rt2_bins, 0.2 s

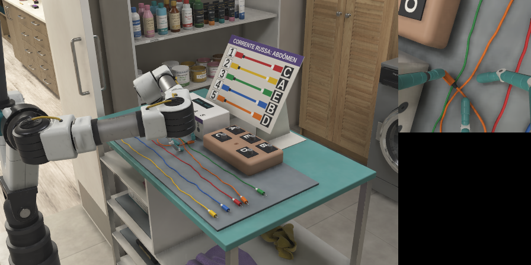R 609 -49 17, 42 -8 -90, -88 20 -43, 52, tips 0 -44 196, 25 14 190, -21 14 190. Base. Camera -176 -1384 832, 48 75 -44, 83 -56 -4

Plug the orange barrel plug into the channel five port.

0 128 128 128 128 128 128 142 128 128 129 132 131 132 124 130 131 128 128 128
